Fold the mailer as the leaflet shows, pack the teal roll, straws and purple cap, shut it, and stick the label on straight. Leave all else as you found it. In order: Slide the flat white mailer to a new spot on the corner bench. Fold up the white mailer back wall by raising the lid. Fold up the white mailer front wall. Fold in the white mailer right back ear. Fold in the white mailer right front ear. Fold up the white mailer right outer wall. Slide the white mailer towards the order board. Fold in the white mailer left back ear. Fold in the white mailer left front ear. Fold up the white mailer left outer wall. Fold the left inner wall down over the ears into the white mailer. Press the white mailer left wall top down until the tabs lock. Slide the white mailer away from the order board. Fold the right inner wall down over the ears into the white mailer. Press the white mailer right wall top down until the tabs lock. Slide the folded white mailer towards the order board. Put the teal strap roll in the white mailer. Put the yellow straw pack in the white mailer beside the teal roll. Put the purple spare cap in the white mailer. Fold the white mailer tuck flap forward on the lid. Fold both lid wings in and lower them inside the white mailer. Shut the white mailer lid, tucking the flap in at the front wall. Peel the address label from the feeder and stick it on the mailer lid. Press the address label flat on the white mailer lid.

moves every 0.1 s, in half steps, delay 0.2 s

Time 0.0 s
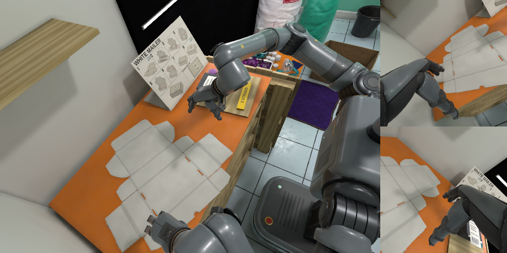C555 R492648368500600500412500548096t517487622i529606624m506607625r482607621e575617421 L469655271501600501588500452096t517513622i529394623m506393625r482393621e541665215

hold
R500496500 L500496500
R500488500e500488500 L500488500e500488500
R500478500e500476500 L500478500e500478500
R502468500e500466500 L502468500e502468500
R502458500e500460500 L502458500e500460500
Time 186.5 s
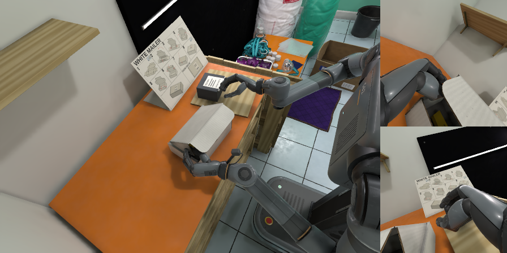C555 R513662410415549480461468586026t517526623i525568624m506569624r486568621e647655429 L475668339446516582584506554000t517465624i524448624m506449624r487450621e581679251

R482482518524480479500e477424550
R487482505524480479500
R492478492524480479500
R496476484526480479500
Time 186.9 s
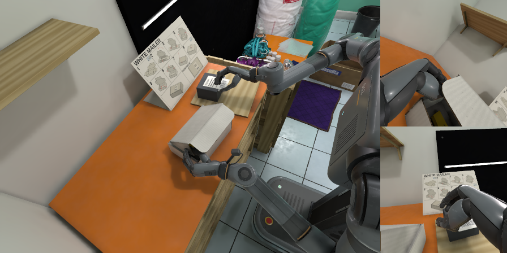C555 R509659415427565478443461572026t517526623i525568624m506569624r486568621e642639440 L475668339446516582584506554000t517465624i524448624m506449624r487450621e581679251

R495476478526478479500
R495478476524478479500
R496476476524480479500
R497476477524480479500
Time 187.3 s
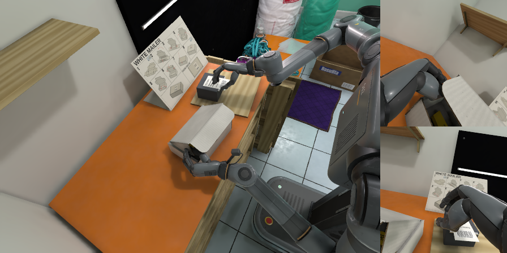C555 R508654411442579481426459554026t517526623i525568624m506569624r486568621e636626445 L475668339446516582584506554000t517465624i524448624m506449624r487450621e581679251

R497476477524478479500
R496478476524478479500 Lt499491498i500506498m500502499
R496478476524480479500
R493478473524480479500
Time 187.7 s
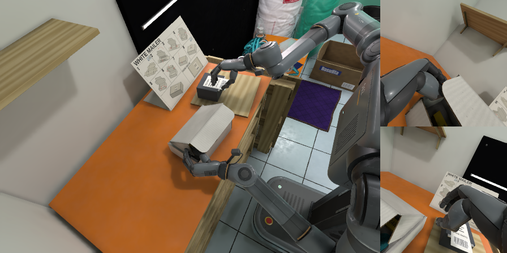C555 R508650406458590488413464534026t517526623i525568624m506569624r486568621e629616447 L475668339446516582584506554000t517465624i524448624m506449624r487450621e581679251

R487478458523480477500e435470499
R478482440518482475500e415474494
R468486422510490477500
R460492408503498477500
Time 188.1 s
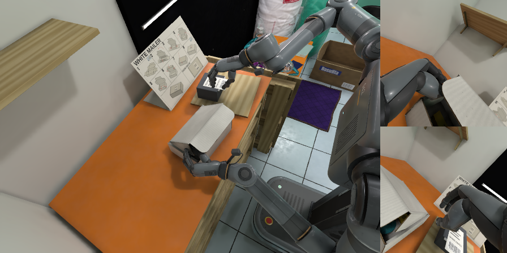C555 R507646399474597499405474515026t517526623i525568624m506569624r486568621e616609447 L475668339445516582584506554000t517465624i524448624m506449624r487450621e581679251

R457496401500502478500
R455498402499502481500
R456500403497502482500e392492438
R458504409498502484500e410488438
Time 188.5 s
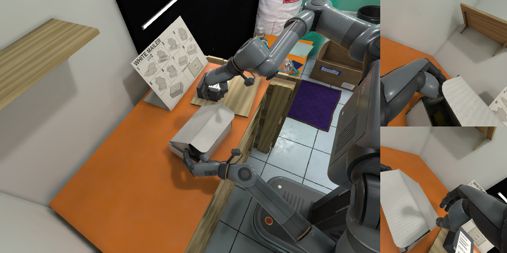C555 R499644379491600501401491513026t517526623i525568624m506569624r486568621e590610438 L475668339445516582584505554000t517465624i524448624m506449624r487450621e581680251

R464522428498502490500
R472538453498502494500
R483528479
hold
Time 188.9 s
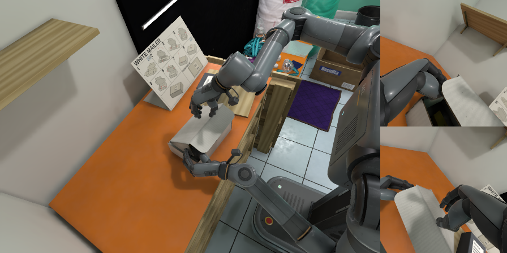C555 R491648362502600500401502514026t517526623i525568624m506569624r486568621e575610427 L475668339445516582584505554000t517465624i524448624m506449624r487450621e581680251

hold
hold
R508506494501512502500t500496500i500503500m500503500r500504500 Lt500494498i500504498m500501499
R519514488502526504500t500490500i501509500m500509500r499509500 Lt500498500i500501500m500501500
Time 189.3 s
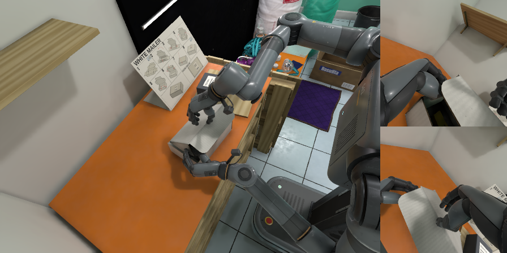C555 R490650360502600499401502515026t517526623i525568624m506569624r486568621e574611426 L475668339445516582584505554000t517464624i524448624m506448624r487450621e581680251

R522518485502528504500t500486500i501514500m500514500r499512500 Lt500501500i500499500m500499500r500499500
R519520488503524503500t500489500r499511500 Lt500501500i500499500m500499500r500498500
R510522494503514501500 Lt500502500i500498500m500498500r500497500
R504520498 Lt500502500i500498500m500497500r500497500
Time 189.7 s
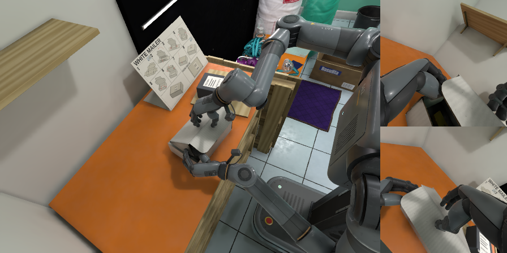C555 R493653358499600500405499531048t517515624i527580624m506580624r485579621e572613424 L475668339446516582584505554002t517466625i524447624m506448624r487450621e581680251

R502516499 Lt500505499i501494500m500493500r499493500
Lt500508499i501488500m500488500r499490500
Ri500499501 Li501488500m500488500r499491500
Lt500506499r499490500
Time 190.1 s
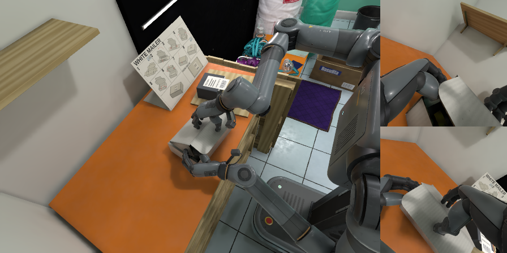C555 R494656357499600501406498535056t517510623i527583624m506583624r484583621e572614423 L475668339446516582584505554010t517469624i524442624m506442624r487444621e581680251

hold
Lt500503500
L501500502498508501500e501494493
L503498501497524503500e501490480
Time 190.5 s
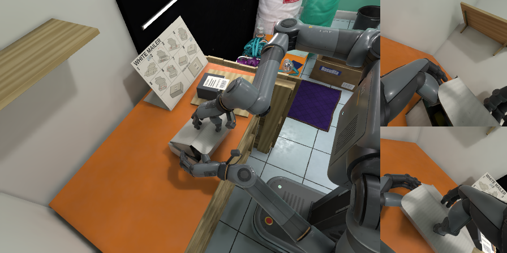C555 R494656357499600501406498535057t517510623i527583625m506583624r484583621e572614423 L475668339446516583584505554027t517475623i525432624m506432624r486433621e581680251

L510498494496528506500e512488476
L523500482498522505500t500498500e530490479
R500502500t500502500 L535502470499512503500e552488485
L544504460t500498500e577486498
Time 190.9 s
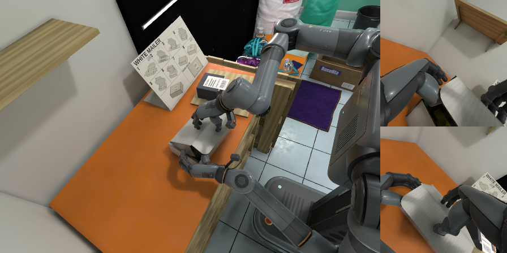C555 R494656357499600501406499535057t517510623i527583625m506583624r484583621e572614423 L477668339459516590591509540029t517477623i525432624m506432624r486432621e584677246

Ri500500499 L525502444e564484493
L487498427500500500500e522480469
L463494431496506506500
Ri500499500 L456492451490512513500
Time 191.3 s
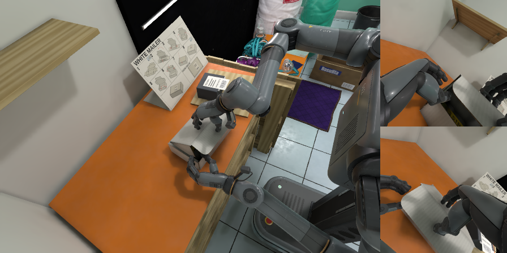C555 R495656357499600501406499535056t517511623i527583625m506583624r484583621e572614423 L483668328462516591592510537027t517475623i525432624m506432624r486432621e595674242

L462490477486516519500
L472488496484518524500
Rt501501500 L476488505482520525500
L477488507482520525500
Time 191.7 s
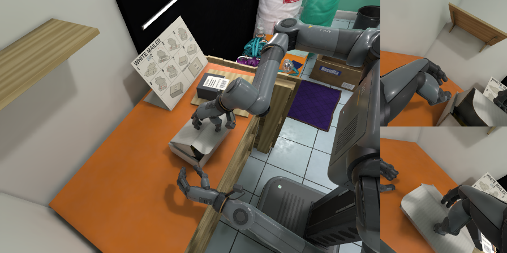C555 R494656357499600501406499535055t516511623i527583624m506583624r484583621e572614423 L475667319469520593594523526026t517475623i525432624m506432624r486432621e587673238

Rt501500501 L477488507482520525500
Ri500499501 L477488507482520525500
L478486509482520525500
L476486510482518525500
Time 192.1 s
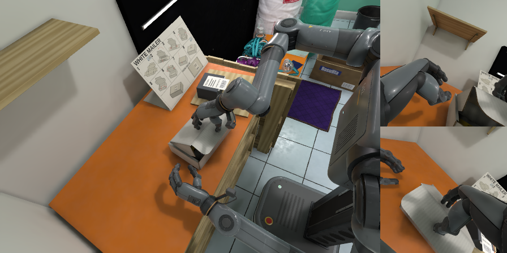C555 R494656357499600501406499534056t517511624i527583624m506583624r484583621e572614423 L471665321479527594590543508026t517475623i525432624m506432624r486432621e577673237

L475488508482518525500
Rt500502499m500499500r500495500 L477488507482520525500e450496503
Rt500505499i500497499m500498500 L478488509482520525500e448494504
L478488509482520525500e446488501
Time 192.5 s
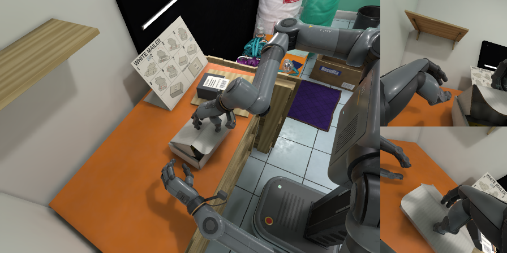C555 R494656357499600501406499534055t517511624i527583625m506583624r484583621e572614423 L466662323486537592580559489026t517475623i525432624m506432624r486432621e566672237

Rt500506500i500495500m500497500r500497500 L478486509481520523500e444484499
Rt500504500r500496500 L478486509481520523500
Rt500502500i500497500 L480488508482520525500
Rt499500500 L480488508482520525500
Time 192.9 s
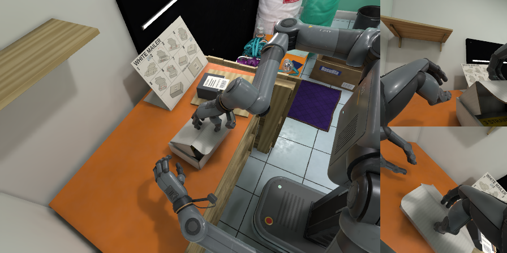C555 R494656357499600501406499535049t517515624i527581625m506580624r485577621e572614423 L461660325493547588565569469026t517475623i525432624m506432624r486432621e554669238

Rt500499500i500498500 L479486511482520525500
Ri500499500 L479486511482520525500
Rt500498500m500501500 L479488513482520525500
L482492514481520523500
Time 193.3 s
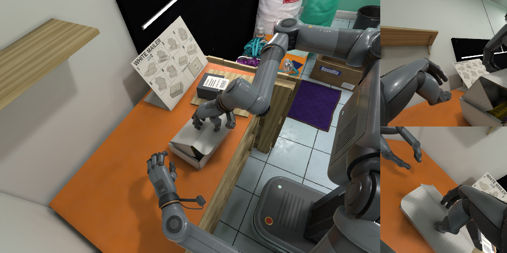C555 R494656357499600501406499535049t517515624i527581625m506580624r485575621e572614423 L457658327496557582545574451026t517475623i525432624m506432624r486432621e543664239

L485494521479520524500
L488498529481520523500
L492502538481522523500
L496506543481522523500
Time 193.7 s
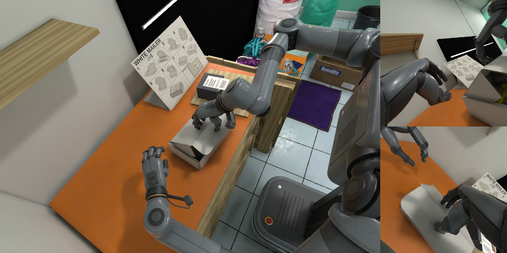C555 R494656357499600501406499534050t517514624i527581625m506580624r485575621e572614423 L453657331497567574522572435026t517475623i525432624m506432624r486432621e532658242

L497506545481522523500
L497508546481522521500
L496508547481522521500
L496508547481522523500
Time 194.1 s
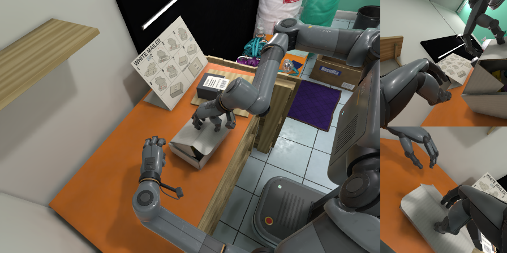C555 R494656357499600501406499534051t517513624i527581625m506580624r485575621e572614423 L452659340496576565499565424026t517475623i525432624m506432624r486432621e522652249

L498508548481522523500
Rt500499500 L498508548481522521500
L497508546481520521500
L497508546481520523500
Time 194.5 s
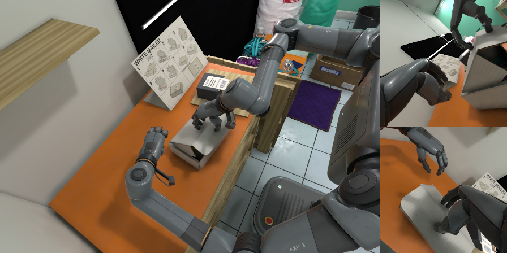C555 R494656357499600501406499534051t517513624i527581625m506580624r485575621e572614423 L452661350493584554475551418026t517475623i525432624m506432624r486432621e514646258

L498508548481522523500
L498508548481522521500
L500514548481522521500
L505524550482520520500
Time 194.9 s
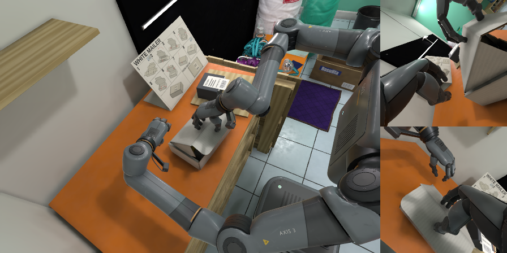C555 R494656357499600501406499534051t517513624i527581625m506580624r485575621e572614423 L451663360487589543454533418026t517475623i525432624m506432624r486432621e508639268

L512536545487514516500
L519548535493508509500
L524554527
L525558524
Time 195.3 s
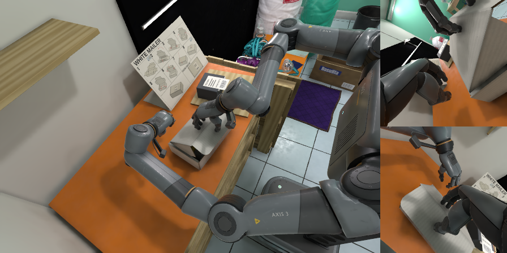C555 R494656357499600501406499534051t517513624i527581625m506580624r485575621e572614423 L452669370480591536440517422026t517475623i525432624m506432624r486432621e507638277

L520542518
L509518507
hold
hold
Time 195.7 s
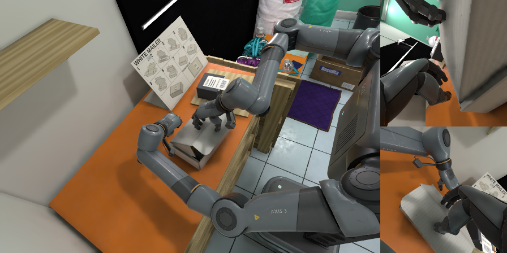C555 R494656357499600501406499534051t517513624i527581625m506580624r485575621e572614423 L457680374479591535440516422026t517475623i525432624m506432624r486432621e509642278

L507500497
L512502493500498500500
L513502490e508514484
R502502499501500502500 L513502490500498500500
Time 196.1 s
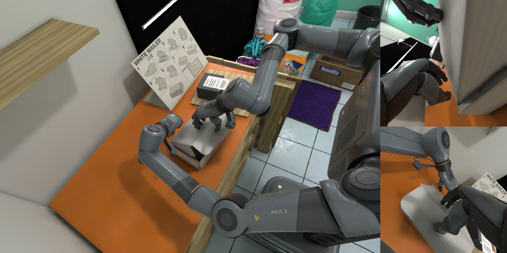C555 R494656357499600501406499534051t517513624i527581625m506580624r485575621e572614423 L458680374479591535440517422026t517475623i525432624m506432624r486432621e509642276

R504512500509498511500 L509500496
R508522499518496523500
R507526501522498528500t500501500m500499500
R500528504520498528500e499506498
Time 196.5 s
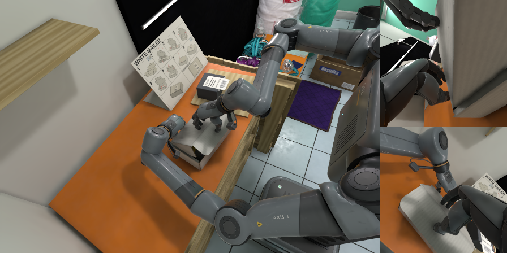C555 R494658357493600505406492533052t517512624i527580625m506580624r485575621e572615423 L460680372479591535441517421026t517475623i525432624m506432624r486432621e510644274

R490528508515500522500 Li500500501
R486526512510500513500
R479524517503500503500t499499500i500503500m500503500r499508500
R478520520499500498500
